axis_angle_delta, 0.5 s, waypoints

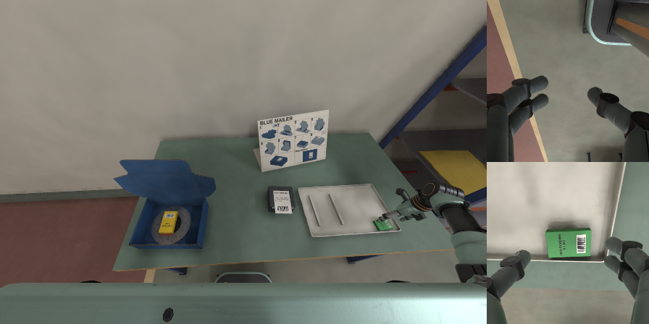R 377 -657 875, 0 0 -100, 14 -99 0, 85, tips 0 -52 145, 12 50 147, -12 51 146. L -144 285 701, -24 0 -97, 0 -100 0, 44, tips 0 31 145, 12 -30 147, -12 -30 147. Base. Head 0 52. Camera 126 -2 1596, 62 0 -78, 0 -100 0

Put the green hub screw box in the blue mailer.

right position: -0.5 -0.1 -5.8; rotation: 0.06 -0.08 -1.00 0.2; gripper: 8.5; thumb: 0.0 0.0 0.0; index: 0.0 0.0 0.0; middle: 0.0 0.0 0.1
left position: 0.0 0.0 0.0; gripper: 4.4; thumb: 0.0 0.0 0.0; index: 0.0 0.0 0.0; middle: 0.0 0.1 0.0
base: 0.0 0.0 0.0
head: -0.1 0.0
